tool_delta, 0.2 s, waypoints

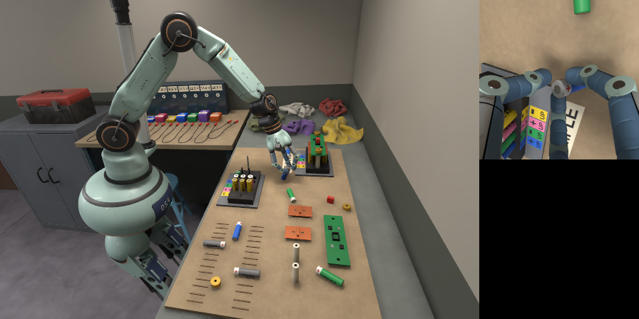R 136 534 840, 32 92 -20, -77 38 51, 19, tips 0 -17 145, 16 7 146, -16 8 146. Base. Camera 1455, -5 50 87, 100 9 0

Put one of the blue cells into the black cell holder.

R500516495501501500498t500499500i498500499m502500499
